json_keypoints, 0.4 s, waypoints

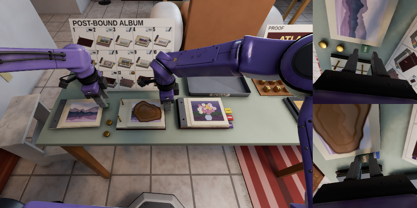R 505 -16 27, 1 -11 -99, 100 8 0, 23. L 491 246 55, 2 -11 -99, 99 13 1, 35. Base. Head 4 53. Camera 124 5 544, 60 4 -80, 7 -100 0
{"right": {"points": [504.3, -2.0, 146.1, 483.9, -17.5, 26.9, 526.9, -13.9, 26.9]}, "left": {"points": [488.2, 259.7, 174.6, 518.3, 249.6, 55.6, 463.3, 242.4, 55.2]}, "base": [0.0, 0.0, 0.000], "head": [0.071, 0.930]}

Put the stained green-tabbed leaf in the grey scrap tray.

{"right": {"points": [500.9, -4.1, 200.0, 484.9, -18.6, 80.8, 518.0, -17.2, 80.7]}, "left": {"points": [488.4, 259.9, 175.3, 518.6, 249.8, 56.3, 463.6, 242.6, 55.9]}, "head": [0.072, 0.929]}
